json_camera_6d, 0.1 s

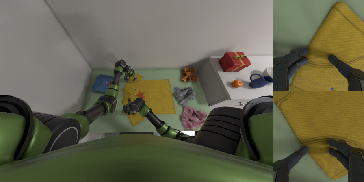R -59 188 803, 0 43 90, 100 -4 2, 45, tips 0 -32 146, 12 30 147, -12 30 147. L -61 -115 950, 0 43 90, 100 2 -1, 45, tips 0 31 145, 12 -31 146, -12 -30 147. Base. Head 0 64. Camera 1603, 0 -43 -90
{"right": {"position": [-0.059, 0.188, 0.803], "rotation": [-0.044, -0.900, 0.433, 0.999, -0.041, 0.017], "gripper": 0.045, "thumb": [0.000, -0.032, 0.146], "index": [0.012, 0.030, 0.147], "middle": [-0.012, 0.030, 0.147]}, "left": {"position": [-0.061, -0.115, 0.950], "rotation": [0.023, -0.902, 0.432, 1.000, 0.020, -0.011], "gripper": 0.045, "thumb": [0.000, 0.031, 0.145], "index": [0.012, -0.031, 0.146], "middle": [-0.012, -0.030, 0.147]}, "base": [0.000, 0.000, 0.000], "head": [0.002, 1.121]}

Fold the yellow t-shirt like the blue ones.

{"right": {"position": [-0.058, 0.189, 0.805], "rotation": [-0.044, -0.899, 0.435, 0.999, -0.040, 0.020], "gripper": 0.046, "thumb": [0.000, -0.032, 0.146], "index": [0.012, 0.032, 0.147], "middle": [-0.012, 0.031, 0.147]}, "left": {"position": [-0.061, -0.113, 0.952], "rotation": [0.023, -0.901, 0.433, 1.000, 0.021, -0.009], "gripper": 0.045, "thumb": [0.000, 0.032, 0.145], "index": [0.012, -0.030, 0.147], "middle": [-0.012, -0.030, 0.147]}, "base": [0.000, 0.000, 0.000], "head": [0.003, 1.120]}
